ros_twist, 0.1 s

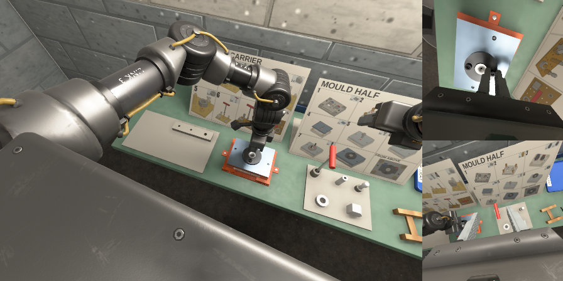R 510 -200 364, 57 3 -82, 6 -100 0, 60. L 522 41 74, 1 0 -100, 99 13 1, 12. Base. Head 25 58. Camera 112 29 732, 48 22 -85, 42 -91 0

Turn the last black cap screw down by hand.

right_twist: {linear: {x: 0.000, y: 0.000, z: 0.000}, angular: {x: 0.00, y: 0.00, z: 0.00}}
right_gripper: {position: 0.060}
left_twist: {linear: {x: 0.000, y: -0.001, z: 0.000}, angular: {x: 0.07, y: 0.02, z: -1.97}}
left_gripper: {position: 0.000}
cmd_vel: {linear: {x: 0.000, y: 0.000}, angular: {z: 0.00}}
head: {pan: 0.00, tilt: 0.00}
